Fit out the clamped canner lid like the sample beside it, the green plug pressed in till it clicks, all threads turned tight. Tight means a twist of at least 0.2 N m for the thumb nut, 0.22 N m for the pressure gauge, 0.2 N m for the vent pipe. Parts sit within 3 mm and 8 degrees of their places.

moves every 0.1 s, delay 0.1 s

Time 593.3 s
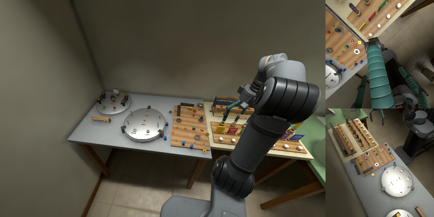C544 R596630355500600500599500486128e567552304 E508543

hold
B501500504
B504500514
B508500528
B513500542
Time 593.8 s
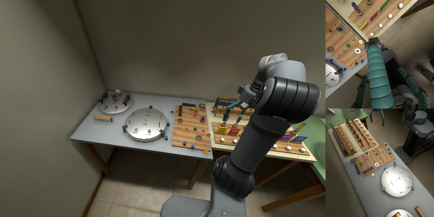C544 R596630355500600500599500486128e567552305 E508543

B516499555
B519498564
B520498570
B521497574
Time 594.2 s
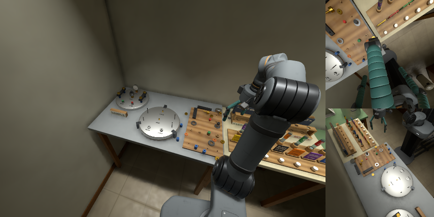C544 R596630355500600500599500486128e568552303 E508543

B521495576
B520494573
B517494567
B514494560
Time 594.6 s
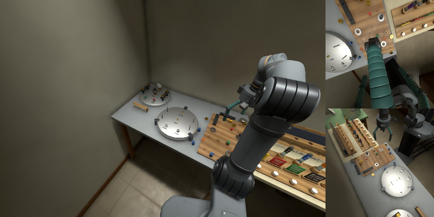C544 R596630355500600500599500486128e568552303 E508543

B510496550
B504498538
B500499524
B499501510
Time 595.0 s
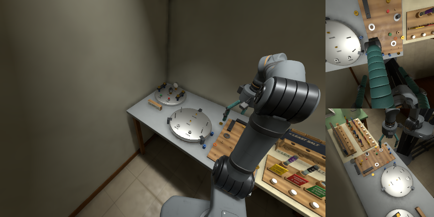C544 R596630355500600500599500486128e568552304 E508543

hold
hold
hold
hold
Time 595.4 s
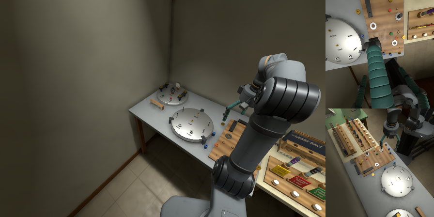C544 R596630355500600500599500486128e567552304 E508543

hold
hold
hold
hold
R500498500
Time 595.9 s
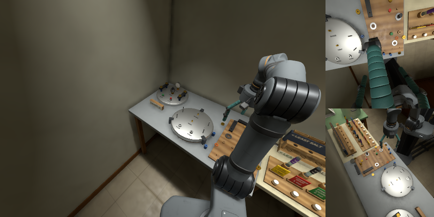C544 R596630355500600500599500486128e567552304 E508543

R500491500e500491500
R500483500e500482500
R500476500e500477500
R500474500e500478500
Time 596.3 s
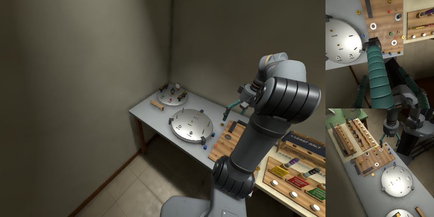C544 R596629355500600500599500486128e567551304 E508543

R500475500e500479500
R500479500e500480500
R500485500e500480500
R500493500e500486501
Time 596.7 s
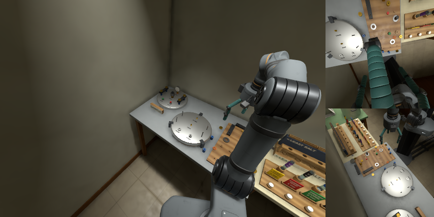C544 R596628355500600500599500486128e567551304 E508543

hold
hold
hold
hold
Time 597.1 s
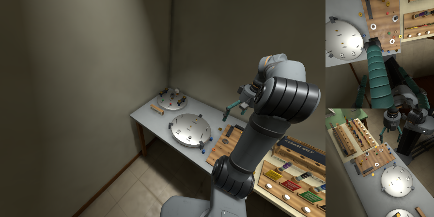C544 R596630355500600500599500486128e567552304 E508543

E498500
E481504
E452511
E419519
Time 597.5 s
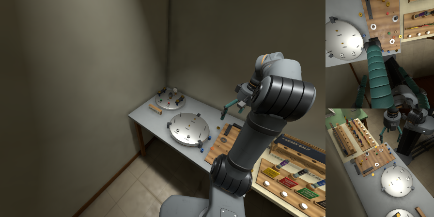C544 R587629362500600500600500493128e562552309 E504544

E396524
E390525
E404522
E435515
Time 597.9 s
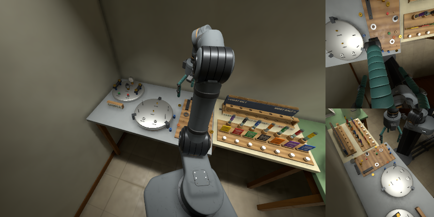C550 R530627386500600500595500531128e527550327 E482549

hold
hold
hold
hold
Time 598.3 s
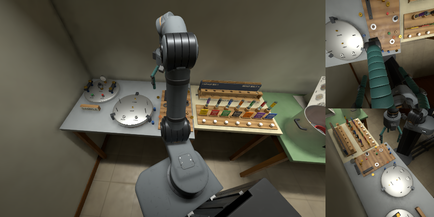C552 R503627389500600500588500547128e510549331 E472551

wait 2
R496504498500501500490
R492509496499503499477
R489520494499504499500
R487530493499504499467
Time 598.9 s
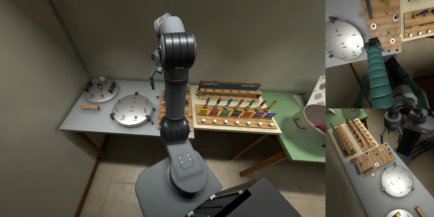C552 R501629388501600499590500544121e507549331 E472551

R486535493499504499500
R487535493500505499470
R487535493500505500500
R487535492500504500475
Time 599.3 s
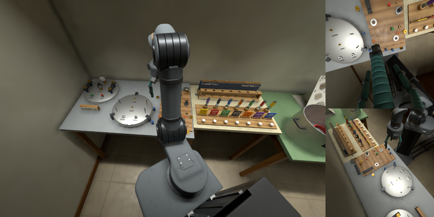C552 R496643385502600498592499539091e504550332 E472551

R488535493499504499500
R488535494499504499480
R488535494500504499500
R489536493500504499477
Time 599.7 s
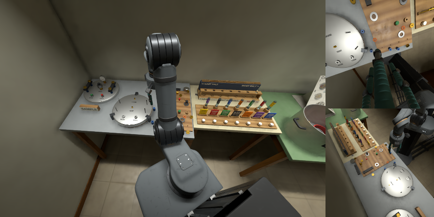C552 R490660382503600496595498532059e498553338 E472551

R489536493500504499500
R488537494499504499489
R488540494499505499500
R488542494500505500500
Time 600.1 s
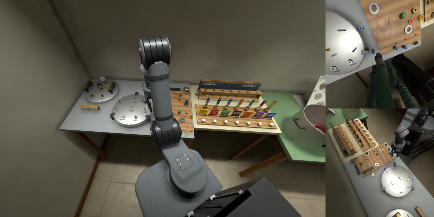C552 R485676379505600494596497526036e491559347 E472551

R489541494500504500500
R491538494500504499500
R494530496
R497521498501502500500
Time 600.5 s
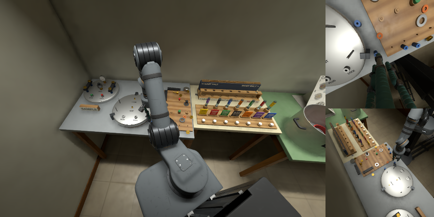C552 R481692377506600493598496520035e485567355 E472551

R500512499
R501505499
R500501500
hold
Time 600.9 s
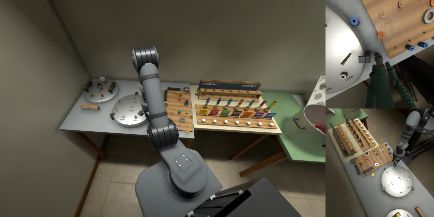C552 R481698376506600494598496518035e484571358 E472551

hold
hold
R502510500499500500500
R503520500
R503521500
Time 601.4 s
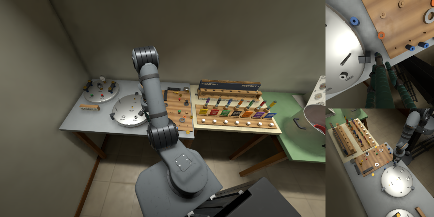C552 R481700377506600493598496518035e484572359 E472551

R502514500
R501507499
hold
hold
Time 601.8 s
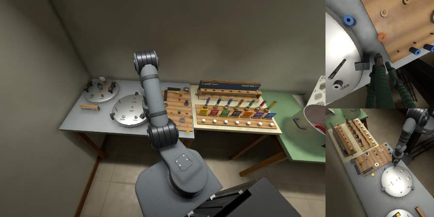C552 R482706376506600493598496518036e483577363 E472551

R500500500500500500490
hold
hold
hold
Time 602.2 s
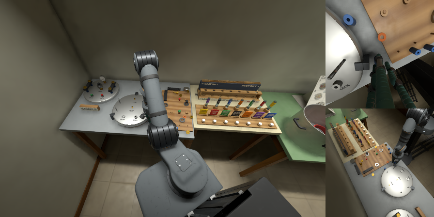C552 R482706376506600493598496519025e483577363 E472551

R500500500500500500489
hold
hold
hold
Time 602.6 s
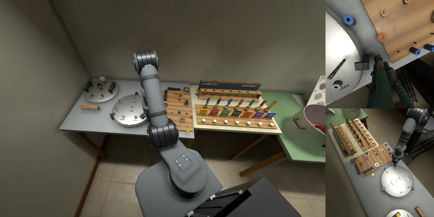C552 R482706376506600493598496519023e483577363 E472551

hold
hold
hold
hold
R500489500
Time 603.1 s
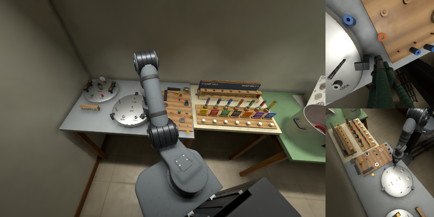C552 R482706376506600493598496519022e483577363 E472551

R499477501500499500500
R498464503500497500500
R496457506500495500500
R492454511499494500500
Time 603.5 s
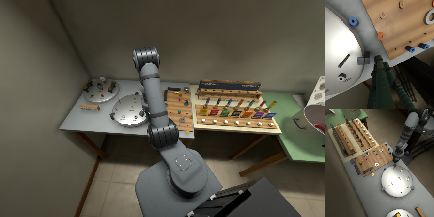C552 R481695377506600494598496521022e485567355 E472551

R488455515499492500500
R485459519500492500500
R483462522500492500500
R482468522500492499500
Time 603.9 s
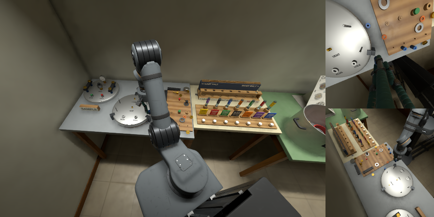C552 R477678383506600494595496531022e486562349 E472551

R482476522500492500500
R484489520500493500500
R488500517500495500500
R493509510500497500500
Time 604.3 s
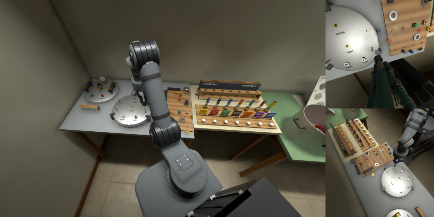C552 R469668392507600494591496542022e483564351 E472551

R497513504
R500511501
R500506500
hold
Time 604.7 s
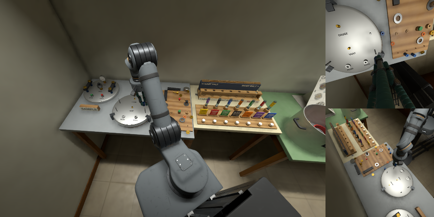C552 R468672394508600494590496543022e482566353 E472551

hold
hold
R501507500
R501514499
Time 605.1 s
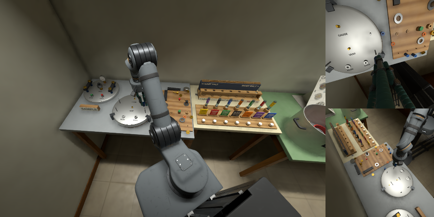C552 R468673394507600495590496543022e482566353 E472551

R500516500
R500513500
R500507500
hold
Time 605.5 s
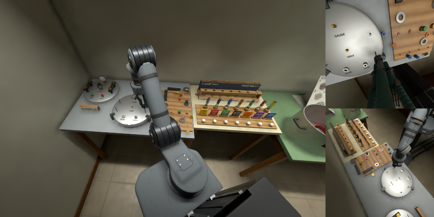C552 R468679394507600495590496543022e481568355 E472551

hold
R500502500
R500505500
R499506500
R499505500
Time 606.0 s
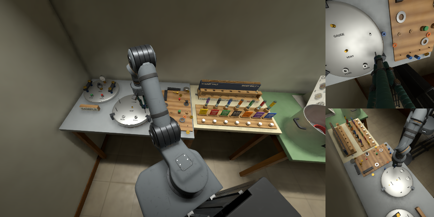C552 R468681394507600495590496543022e481570356 E472551

R500503500
hold
hold
hold
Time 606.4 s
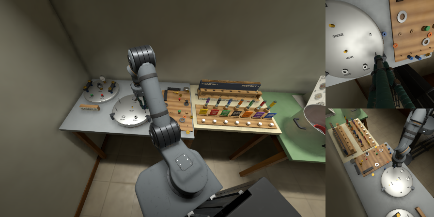C552 R468682394507600495590496543022e481570357 E472551

R500503500
R500506500
R500508500
R500507500
R500506500
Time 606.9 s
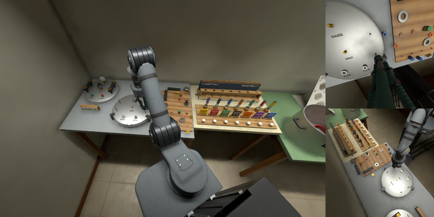C552 R468683394507600495590496543022e480571358 E472551

hold
hold
R500502500
R500499500
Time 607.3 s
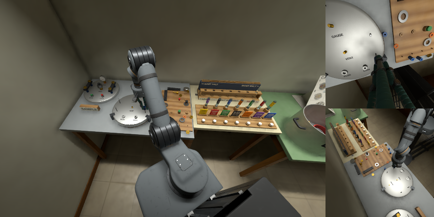C552 R468683394507600495590496543022e480571358 E472551

R500499501
hold
R499500501
hold
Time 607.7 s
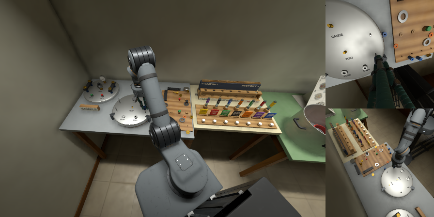C552 R468683394507600494590496543022e480571358 E472551

R498500501
R498500500
R498500499
hold
R499500499
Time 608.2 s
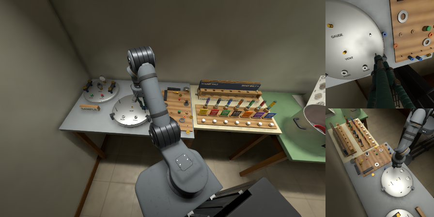C552 R468683394508600495590495543022e480571357 E472551

R499500498
R500500498
R501500499
hold
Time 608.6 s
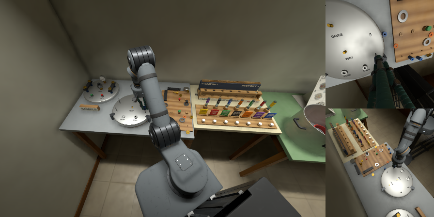C552 R468683394507600495590495543022e480570357 E472551

R501500500
R501500501
R501500502
R500500502
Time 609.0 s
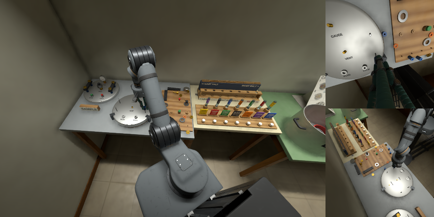C552 R468683394507600495590496543022e480571358 E472551

R499500501
R498500501
hold
R499500500
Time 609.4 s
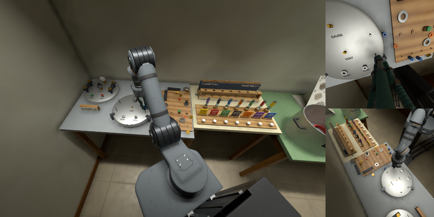C552 R468683394508600494590496543022e480571358 E472551

hold
R499502499
R499503499
hold
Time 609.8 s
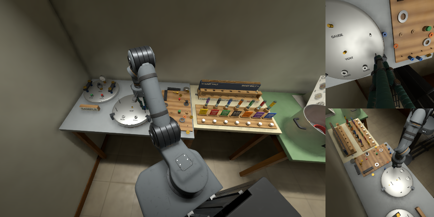C552 R468683394507600495590495543022e480571358 E472551

hold
R499501500
R500499500
R500499501
R500500502
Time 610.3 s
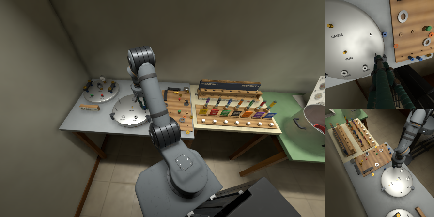C552 R468683394508600495590495543022e480571357 E472551

R501500501
R502500500
hold
R501500498
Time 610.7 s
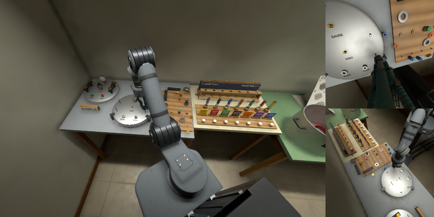C552 R468683394507600495590496543022e481571358 E472551

hold
R499501498
R498501498
R498500498
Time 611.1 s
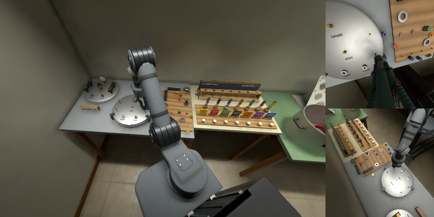C552 R468683394507600495590496543022e480570357 E472551

R497500499
R497500500
R497500501
R497500502
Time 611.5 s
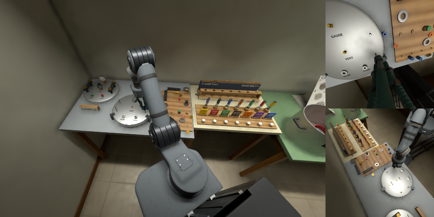C552 R468683394508600495590495543022e480571357 E472551

R498500502
R499500502
R500500502
R501500502
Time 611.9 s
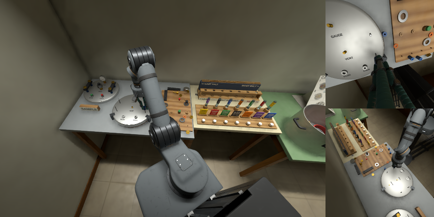C552 R468683394508600494590496543022e480571358 E472551

hold
R501500500
hold
R499500499
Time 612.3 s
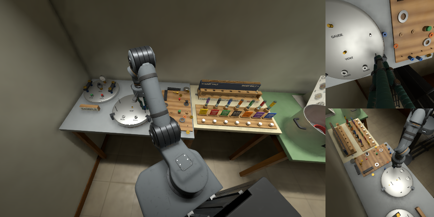C552 R468683394507600495590496543022e481571358 E472551

R499502499
R499503499
hold
hold
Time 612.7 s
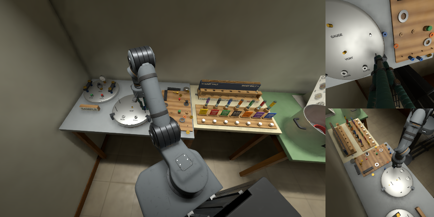C552 R468684394507600495590496543022e480571358 E472551

hold
R500501500
R500502500
hold
R500501500
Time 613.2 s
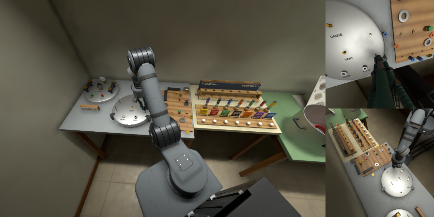C552 R468685394507600495590496543022e480571358 E472551

hold
hold
R500508500
R500517500
R499520500
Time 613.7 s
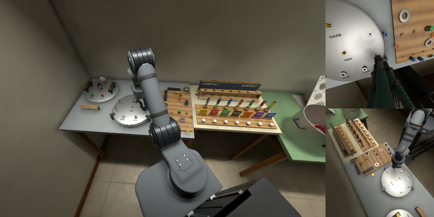C552 R468688394507600495590496543022e479573360 E472551

R499518500
R499513500
R499509500
R499504500
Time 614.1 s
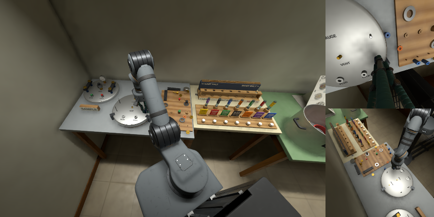C552 R468694394507600495590496543022e478577362 E472551

R499502500
hold
hold
R499501500499500500513
hold
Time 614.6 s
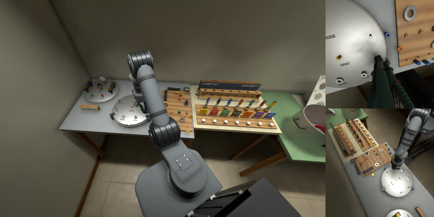C552 R468694394507600495590496543022e478577362 E472551

hold
R500501500
hold
hold
